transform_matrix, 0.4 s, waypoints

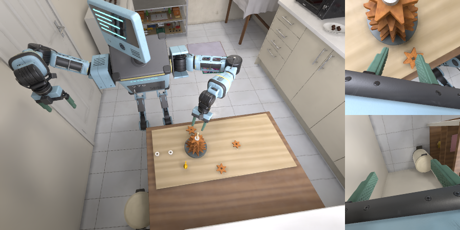R 392 -407 1152, 0 0 -100, 0 100 0, 110. L 468 289 881, 26 -25 -93, -67 -75 1, 56. Base. Camera 973 90 1769, -57 5 -82, 16 99 -5
right matrix: -1.000 0.000 0.001 0.392 0.000 1.000 0.001 -0.407 -0.001 0.001 -1.000 1.152; gripper: 0.110
left matrix: 0.697 -0.666 0.265 0.468 -0.619 -0.746 -0.245 0.289 0.361 0.007 -0.933 0.881; gripper: 0.056
base: 0.000 0.000 0.000

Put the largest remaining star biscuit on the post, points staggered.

right matrix: -1.000 0.000 0.001 0.392 0.000 1.000 0.000 -0.407 -0.001 0.000 -1.000 1.152
left matrix: 0.542 -0.819 0.186 0.416 -0.772 -0.573 -0.275 0.288 0.332 0.006 -0.943 0.811
